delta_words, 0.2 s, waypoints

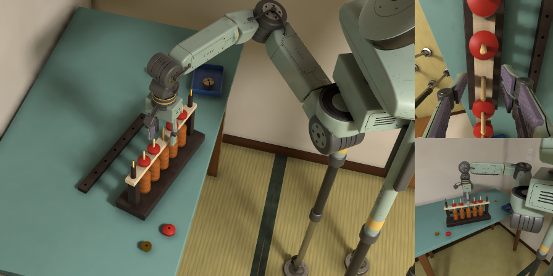R -25 1390 1215, 0 100 0, -88 0 47, 51. Base. Camera 2300, 5 75 66, 100 -7 0

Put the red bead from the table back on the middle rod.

R up 38 tipaway 0
